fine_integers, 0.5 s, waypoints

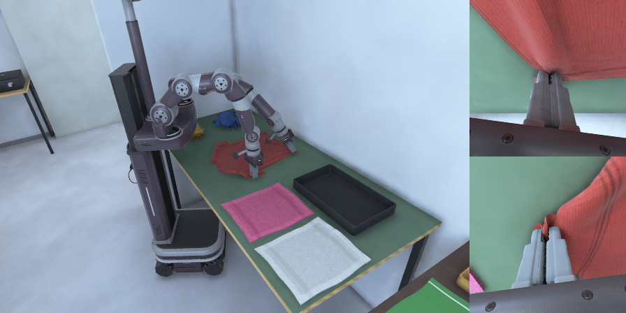R 444 -216 796, -1 0 -100, -50 86 1, 7. L 664 2 799, 48 4 -88, -9 100 0, 2. Base. Camera 441 -1406 1629, -6 85 -52, 100 3 -7
44441,-21552,79618,8183,-30267,-68,654,66359,214,79925,-1246,26394,288,211,0,0,0

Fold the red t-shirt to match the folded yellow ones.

44374,-21580,80591,8169,-30257,-40,741,66267,394,79992,-1246,26449,327,433,7,-23,-1
